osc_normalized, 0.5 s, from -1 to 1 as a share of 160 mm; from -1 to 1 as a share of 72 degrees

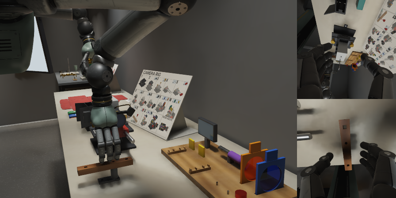R 295 -127 81, 0 1 -100, -17 -99 -1, 66, tips 0 -42 145, 23 41 147, 0 41 147, -23 41 147. L 452 348 273, 0 -48 -88, 100 0 0, 70, tips 0 45 145, 23 -43 146, 0 -43 147, -23 -43 147. Base. Camera 28 -872 406, 48 85 -21, 86 -50 -5

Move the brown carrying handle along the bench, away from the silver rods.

[-0.005, -0.002, -0.053, 0.000, 0.000, 0.000, 0.24, 0.000, 0.066, 0.001, 0.000, -0.066, 0.000, 0.000, -0.065, -0.003, 0.000, -0.064, -0.001, 0.000, 0.000, 0.000, 0.000, 0.000, 0.000, -0.11, 0.000, 0.000, 0.000, 0.000, 0.000, 0.000, 0.000, 0.000, 0.000, 0.000, 0.000, 0.000, 0.000, 0.000, 0.000]
